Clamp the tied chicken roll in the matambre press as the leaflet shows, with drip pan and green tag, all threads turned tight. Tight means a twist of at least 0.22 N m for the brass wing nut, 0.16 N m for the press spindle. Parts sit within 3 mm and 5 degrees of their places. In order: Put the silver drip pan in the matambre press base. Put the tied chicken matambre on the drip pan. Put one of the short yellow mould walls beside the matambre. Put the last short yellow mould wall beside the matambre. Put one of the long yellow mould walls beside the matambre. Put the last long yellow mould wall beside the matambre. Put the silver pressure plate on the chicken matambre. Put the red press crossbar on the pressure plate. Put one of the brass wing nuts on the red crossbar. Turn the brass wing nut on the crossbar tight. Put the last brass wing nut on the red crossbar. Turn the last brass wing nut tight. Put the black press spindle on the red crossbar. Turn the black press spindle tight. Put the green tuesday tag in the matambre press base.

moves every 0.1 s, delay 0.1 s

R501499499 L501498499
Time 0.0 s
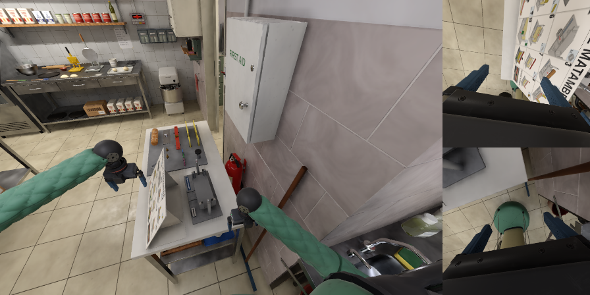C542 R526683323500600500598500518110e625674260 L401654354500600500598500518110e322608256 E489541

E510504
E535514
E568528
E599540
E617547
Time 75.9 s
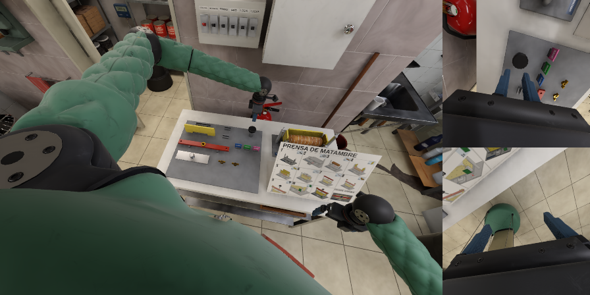C558 R610678272500600500588500452110e650631153 L546676409500600500483500402026e430570396 E529557

L443505507500501500500e456499490
L443505507e458499489
L445505506e460498488
L445505506e462498487
L445506506e463497486
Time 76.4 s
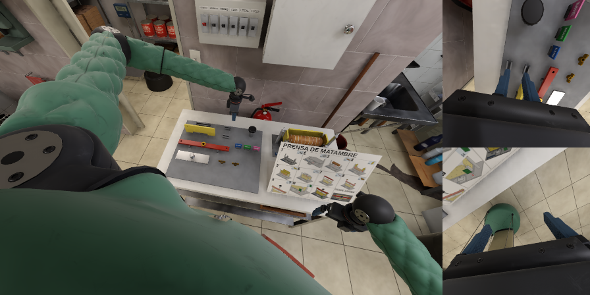C558 R610678272500600500588500452110e651631153 L518678413500600500482501402026e406568390 E529557

L444507504
L444508503500501500500
L445508502
L447508499
L450508497e471496483
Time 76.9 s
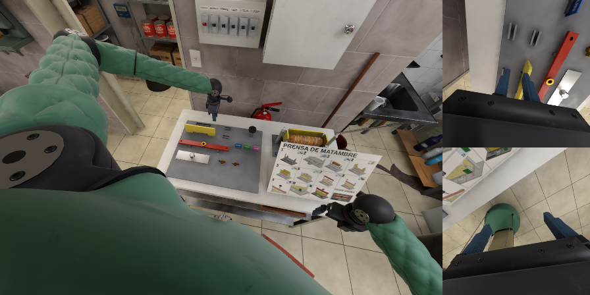C558 R610678272500600500588500452110e651631153 L489683416500600500481501402026e384567381 E529557

L457508495
L466507492
L475507489
L485505487
L494503490500501501500
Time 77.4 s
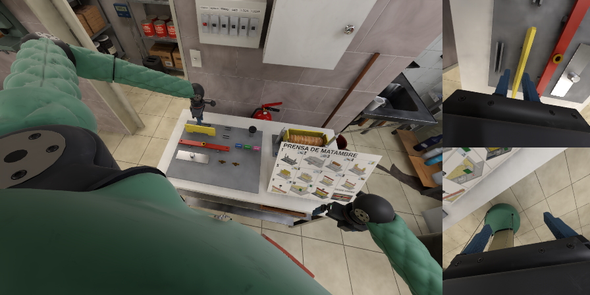C558 R610678272500600500588500452110e652631153 L469687414500600500481501402026e370566372 E529557

hold
L500499499
hold
hold
hold
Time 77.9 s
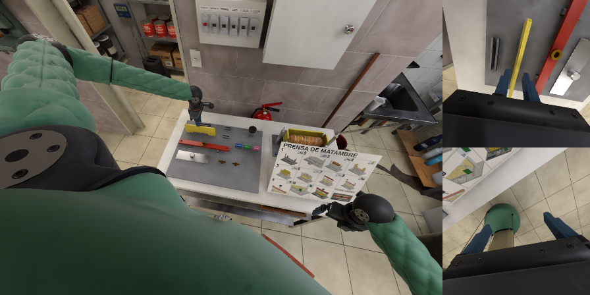C558 R610678272500600500588500452110e651631153 L467689412500600500480500402026e368566371 E529557

L501498498
L502498498
hold
hold
hold
L500509498500499499500
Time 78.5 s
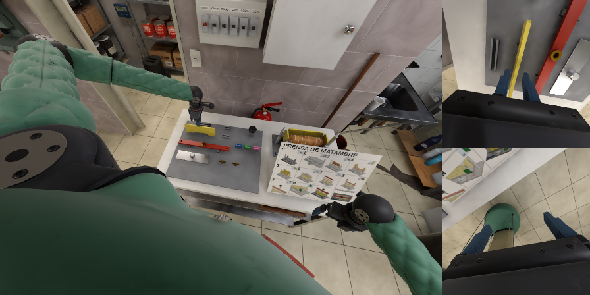C558 R610678272500600500588500452110e651631153 L468689411500600500480500402026e369566371 E529557

L501519498
L501522498
L501517499
L499510499500500500500
hold
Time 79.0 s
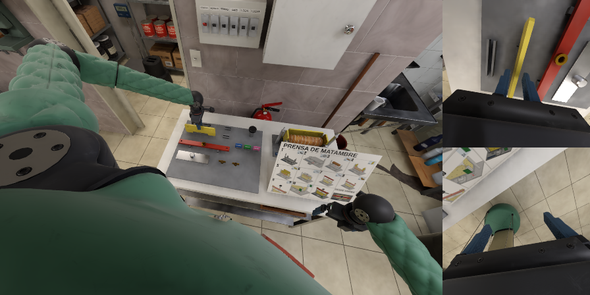C558 R610678272500600500588500452110e651631153 L468697411500600500481500402026e371570372 E529557

hold
hold
L501498498500500500474
hold
hold
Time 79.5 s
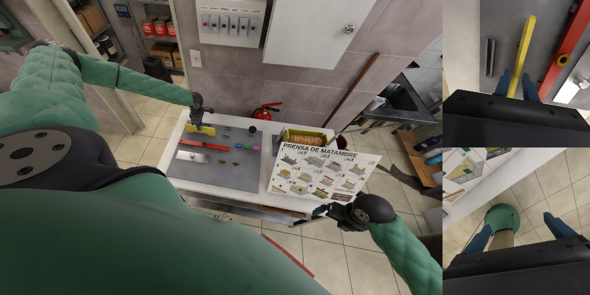C558 R610678272500600500588500452110e651631153 L468698411500600500481500402026e372570373 E529557

hold
hold
hold
L500493499e503496503
L500484499
L503473498
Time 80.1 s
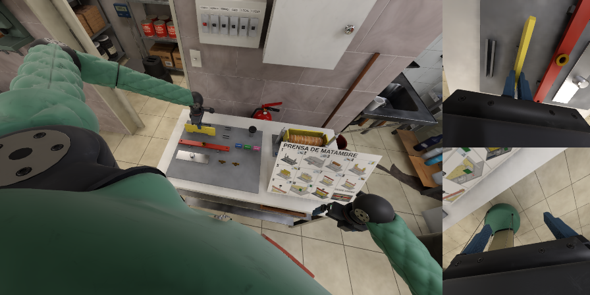C558 R610678272500600500588500452110e651631153 L468697411501600500481500402007e372569373 E529557

L508466497
L517462495
L529461493
L540463490e521492516
L546467489e528494520
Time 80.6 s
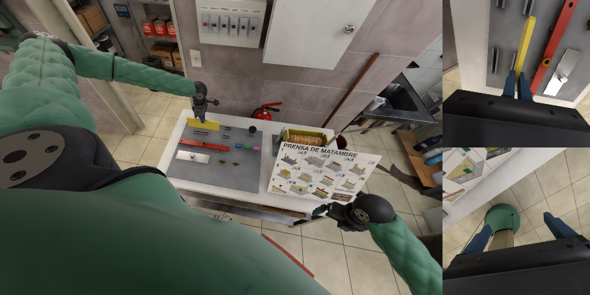C558 R610677272500600500588500452110e652631154 L477679409501600500481500402007e371565373 E529557

L548472488e531496521
L550474487500499500500e536499522
L551475487e540497523
L551478487
L553481487
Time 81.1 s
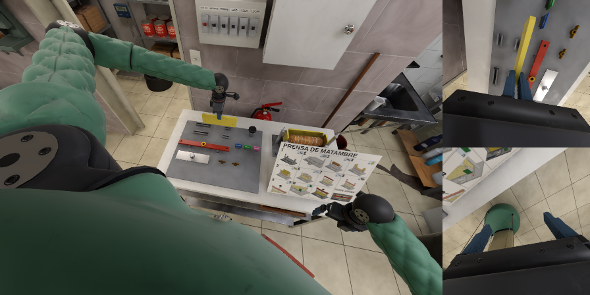C558 R610678272500600500588500452110e651631153 L502666403500600500482500402007e385562382 E529557

L553483487
L554484487500499500500e549501520
L553485487e550500518
L553486487e554499517
L553488487
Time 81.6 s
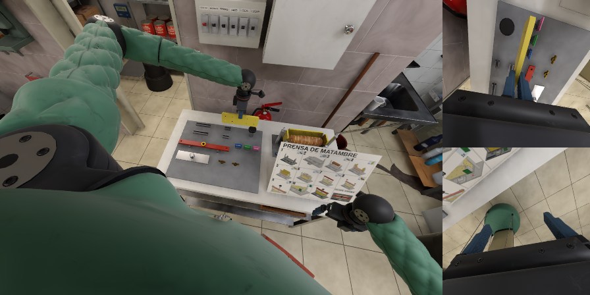C558 R610678272500600500588500452110e651631153 L530659397500600500483500402007e408562392 E529557

L554489486
L553489486500499499500
L553492487e556504507
L552493487e557503505
L555493487e561504503
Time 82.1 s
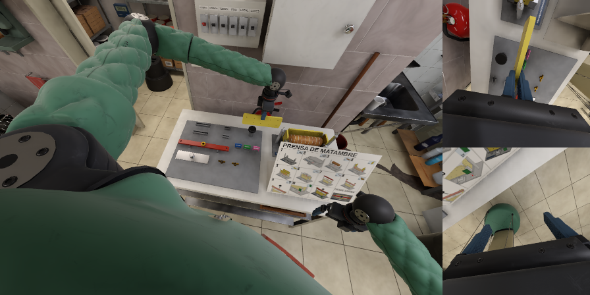C558 R610678272500600500588500452110e650631153 L558655390500600500484500401007e433563397 E529557

L554496487e559505501
L554496487
L552498488
L552500487500499499500
L552502487e559510490
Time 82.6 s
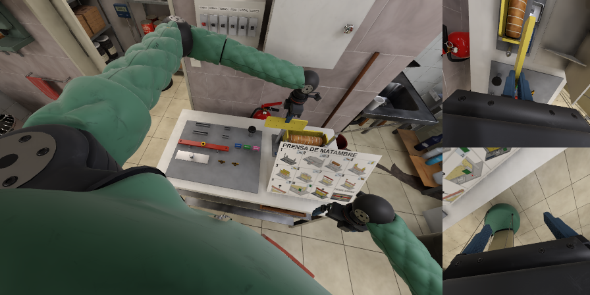C558 R609678272500600500588500452110e650631153 L586653384500600500484500401007e462564397 E529557

L552506487e560510487
L553509487e561512484
L548514489501499500500e555516482
L544520489e552520480
L534524492e542522481
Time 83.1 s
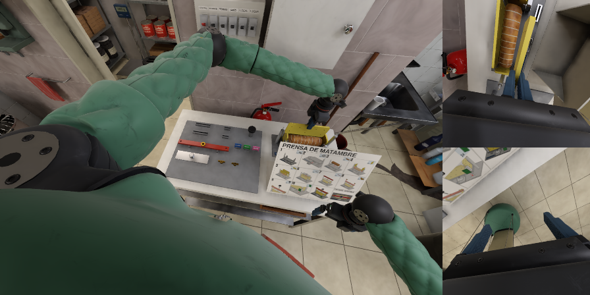C558 R609678272500600500588500452110e649631153 L613659377500600500485500401007e489569391 E529557

L522527495e530521484
L510527497500500499500e521522487
L502521499e512517491
L498513500
L497506500
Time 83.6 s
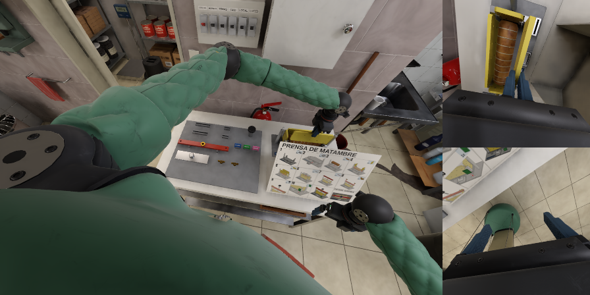C558 R608678272500600500588500452110e649631154 L622672375500600500485500401007e501577385 E529557

hold
hold
hold
L499498499
L498498500
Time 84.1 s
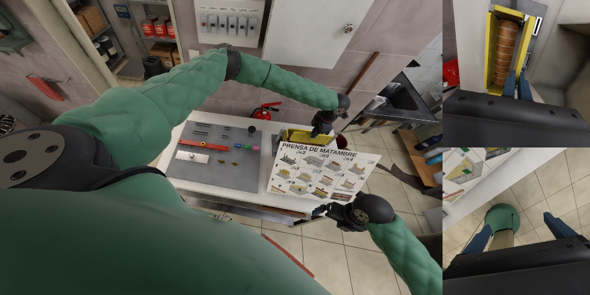C558 R609678272500600500588500452110e649631154 L622673375500600500485500401007e501578385 E529557

hold
L497498500
hold
hold
hold
L499503500
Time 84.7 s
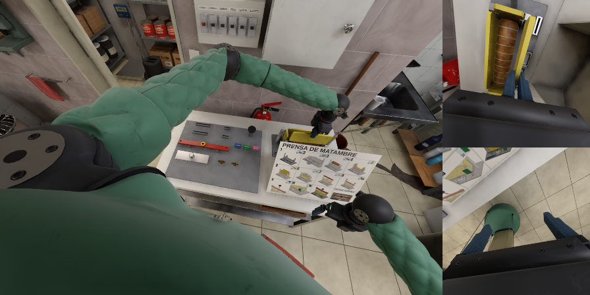C558 R609677272500600500588500452110e649631153 L622673376500600500485500401007e501578385 E529557

L499508501
L499510501
L499509500501500500500
L498511499
L498514499
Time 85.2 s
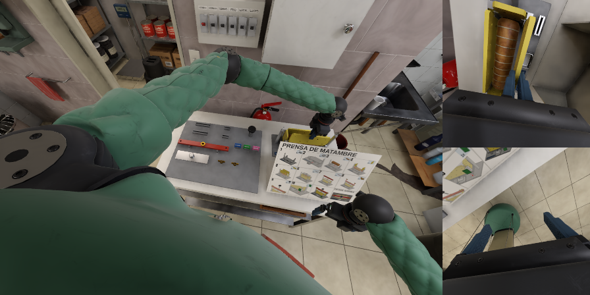C558 R609677272500600500588500452110e649631153 L622678376500600500485500401007e502581384 E529557

L498516500
L498517500e510511492
L498517499
L499515499
L499509499
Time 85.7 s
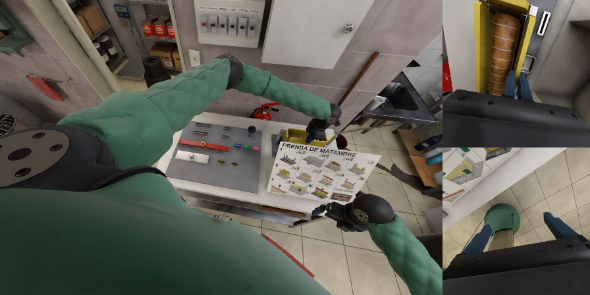C558 R609678272500600500588500452110e649631154 L622688376500600500485500401007e503585382 E529557

L499501499
hold
hold
L499500499499500500519
hold
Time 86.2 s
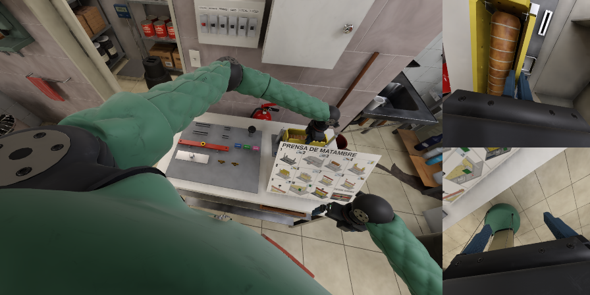C558 R609678272500600500588500452110e649631154 L622689376500600501485501401007e504587381 E529557

L498500499500500500500
hold
hold
hold
L499492499
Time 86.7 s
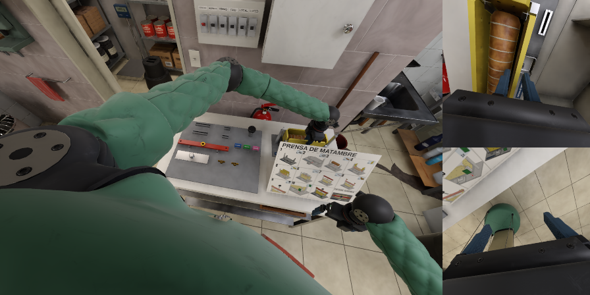C558 R609678272500600500588500452110e649631154 L622690376500600500485500401026e503587381 E529557

L499482499
L496472501
L490468504
L478469506e485484511
L463472507e471483516
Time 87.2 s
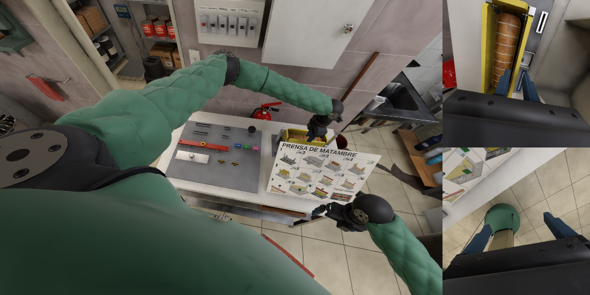C558 R608678272500600500588500452110e649631154 L619679377500600501485501401026e500583384 E529557

L451479506e459485518
L443488504499501500500e455492516
L440494503e452494514
L439498502
L440501501
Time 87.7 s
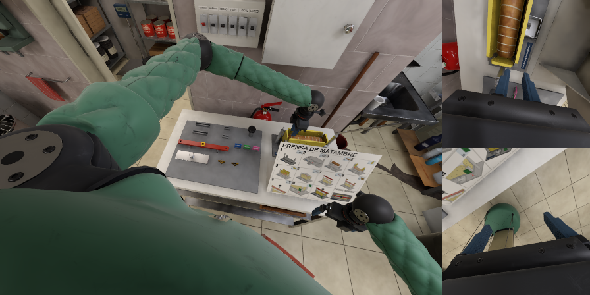C558 R609677272500600500588500452110e650631153 L594671379501600500484500401026e477574394 E529557

L441503500500501501500
L441505500e453499504
L440506499e452499502
L441507499e452499500
L440509499e452500498
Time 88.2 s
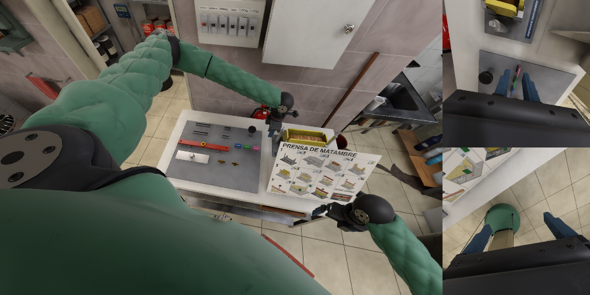C558 R609678272500600500588500452110e650631153 L564674380500600501483501401026e450573397 E529557

L441509499500501500500e452501496
L440510498e451500494
L441510497
L440510497
L443511497
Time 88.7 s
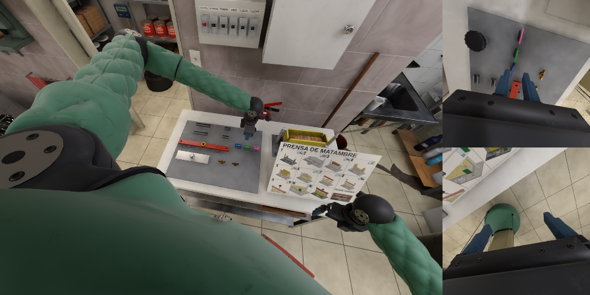C558 R610678272500600500588500452110e651631153 L534680379500600501483501402026e422572394 E529557

L443512497e455499487
L442512496500501501500e455498485
L443512495e455498483
L442513495e455497481
L442513494e456497479
